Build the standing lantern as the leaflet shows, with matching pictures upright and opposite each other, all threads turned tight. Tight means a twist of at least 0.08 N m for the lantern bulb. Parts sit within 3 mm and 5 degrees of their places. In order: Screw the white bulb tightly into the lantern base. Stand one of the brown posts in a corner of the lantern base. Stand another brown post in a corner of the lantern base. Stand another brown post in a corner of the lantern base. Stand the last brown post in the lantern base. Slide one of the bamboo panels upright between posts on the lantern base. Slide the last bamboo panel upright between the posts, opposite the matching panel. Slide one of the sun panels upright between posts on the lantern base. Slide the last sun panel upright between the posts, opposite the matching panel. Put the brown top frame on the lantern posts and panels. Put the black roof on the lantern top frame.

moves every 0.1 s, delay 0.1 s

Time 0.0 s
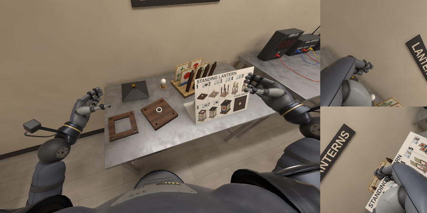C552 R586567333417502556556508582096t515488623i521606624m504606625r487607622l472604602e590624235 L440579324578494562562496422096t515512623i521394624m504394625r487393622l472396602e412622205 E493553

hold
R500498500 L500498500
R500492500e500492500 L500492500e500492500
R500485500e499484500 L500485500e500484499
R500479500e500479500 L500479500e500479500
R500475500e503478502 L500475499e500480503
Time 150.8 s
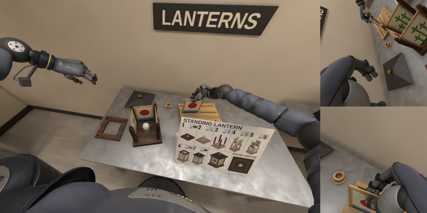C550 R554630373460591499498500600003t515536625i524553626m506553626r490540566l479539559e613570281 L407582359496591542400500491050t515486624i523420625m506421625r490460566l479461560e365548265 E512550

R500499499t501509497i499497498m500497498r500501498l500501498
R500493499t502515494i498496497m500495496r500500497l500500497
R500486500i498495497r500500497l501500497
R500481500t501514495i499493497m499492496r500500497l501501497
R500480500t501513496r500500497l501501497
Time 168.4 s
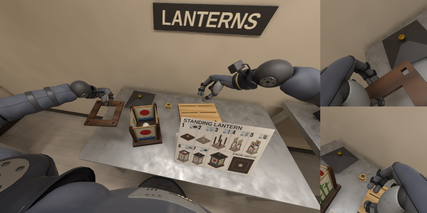C550 R547583336459591494486500599022t515528624i524565625m506565625r490540566l478539559e630540260 L423618361500600499497499400030t515478624i523433625m506433625r491459557l480462554e369555277 E512550

L537462498498495500500e510500524
L543469497499496500500e515503530
L548478496499496500500e519506535
L551487493499495500500
L552495492499495500500
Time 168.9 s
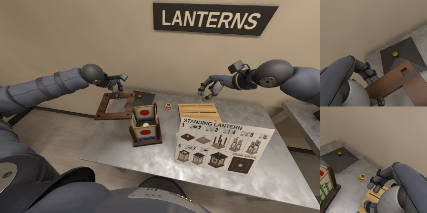C550 R547582336459591494486500599022t515528624i524565625m506565625r490540566l478539559e630540260 L446603359500600498506498400030t515478624i523433625m506433625r491459557l480462554e378558294 E512550

L552503491499495500500
L550512491499495500500
L545518491499496500500
L533519493
L520516495
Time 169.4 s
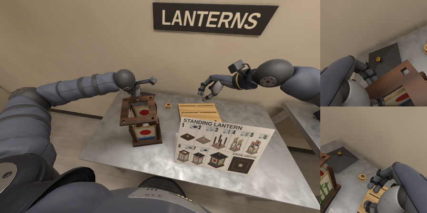C550 R547582336459591494486500599022t515528624i524565625m506565625r490540566l478539559e630540260 L471609355500600497513497401030t515478624i523433625m506433625r491459557l480462554e395566311 E512550

L509510497
hold
hold
hold
L500500500
L499501500
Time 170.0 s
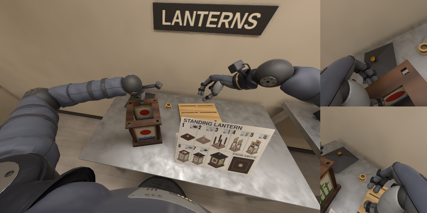C550 R547582336459591494486500599022t515528624i524565625m506565625r490540566l478539559e630540260 L474612354500600497513497401030t515478624i523433625m506433625r491459557l480462554e397568312 E512550

L499504500
L500508500
L500510499e499501499
L500509500e499501499
L500508500e500502499
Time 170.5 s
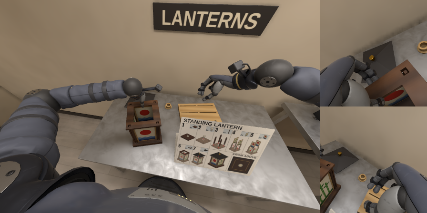C550 R547583336459591494486500599022t515528624i524565625m506565625r490540566l478539559e630540260 L473616354500600497513497401030t515478624i523433625m506433625r491459557l480462554e397569312 E512550

L500509499e502502500
Le501501500
L500501500
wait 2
L500501500t501481495i499509497m500509497l499500500
Lt500501500i500501500m500501500l500500501
Lt500501500i500498500m500499500l501500500
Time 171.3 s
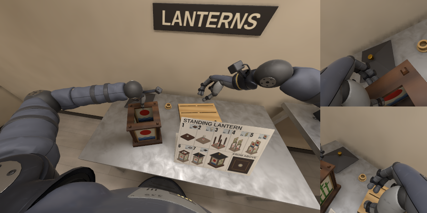C550 R547583336459591494486500599022t515528624i524565625m506565625r490540566l478539559e630541260 L473619354500600497513497401031t515479624i523433625m506433625r491459557l479462554e397570312 E512550

Lt500502500i500497500m500497500l501500500
Lt500502500i500496500m500496500
Lt500502500i500495500m500495500r500501502l500500501
Lt500501500m500496500r500502503l500500502
Lt500499500r500501506l500499504
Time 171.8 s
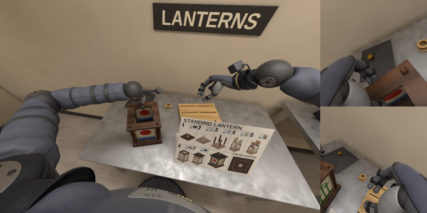C550 R547583336459591494486500599022t515528624i524565625m506565625r490540566l478539559e630541260 L473619354500600496513496401040t515483624i523427625m506428625r491460558l479462555e397570312 E512550

Lt500498500r499500504
Ll500499503
Li501500500r500500502
Lr500500502
Lr500500502
L500495500t500503500i500496500m500496500r500500502
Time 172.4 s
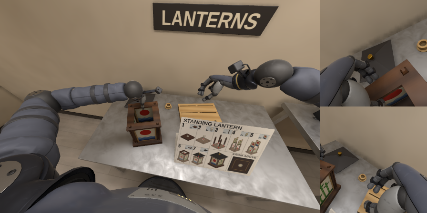C550 R547583336459591494486500599022t515528624i524565625m506565625r490540566l478539559e630541260 L473619354500600496513496401040t515481624i524426625m506426625r490460564l479461559e397570312 E512550

L499486502500501501500
L497481509500504502500t500502500
L493481521500509504500
L489486532501513506500
L486493539501515507500
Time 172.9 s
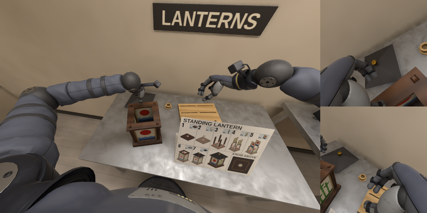C550 R547583336459591494486500599022t515528624i524565625m506565625r490540566l478539559e630541260 L470611363494600497501497400046t515483624i524422625m506422625r490460566l479461559e396565313 E512550

L485503541501516507500
L485511541502516507500
L486519539502517507500e503501502
L488524536503517507500e505503503
L490527534504516507500e506506503
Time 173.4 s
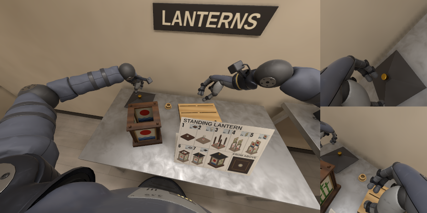C550 R547583336459591494486500599022t515528624i524565625m506565625r490540566l478539559e630541260 L462617385480598504471497404046t515483624i524422625m506422625r490460566l479461559e398565313 E512550

L491531532504516507500e509509504
L492533531504516506500e510510504
L494535529505517506500
L494536527505516506500
L496537524505516505500
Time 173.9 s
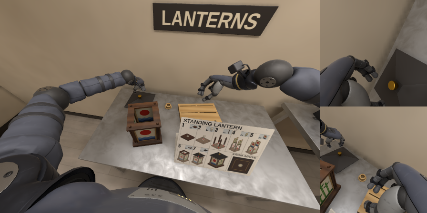C550 R547583336459591494486500599022t515528624i524565625m506565625r490540566l478539559e630541260 L457635402471594518444499417046t515483624i524422625m506422625r490460566l479461559e404570316 E512550

L498533518505514504500
L499528510504510503500
L500519503503506502500
L501508500501503501500
L500501499500501500500
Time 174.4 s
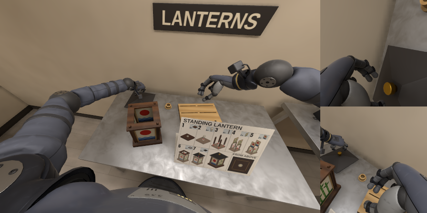C550 R547583336459591494486500599022t515528624i524565625m506565625r490540566l478539559e630541260 L456647408470591528431499428046t515483624i524422625m506422625r490460566l479461559e409575317 E512550

hold
L500500500
L500505500
L501514500
L501520501
